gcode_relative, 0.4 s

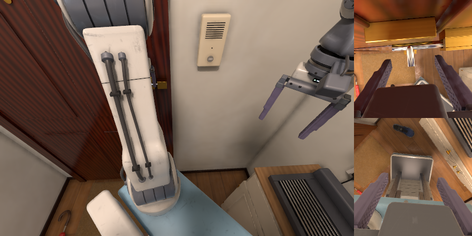R 562 14 1357, 0 0 -100, 0 -100 0, 80. L 536 531 1254, 24 25 -94, 71 -70 0, 70. Camera 220 54 1618, 51 46 -73, 67 -74 0

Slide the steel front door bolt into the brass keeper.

T1 G91 G1 X0.1 Y-0.2 Z0.0
T2 G91 G1 X-19.2 Y-20.3 Z44.0 A0.0 B0.0 C0.0 S80.0
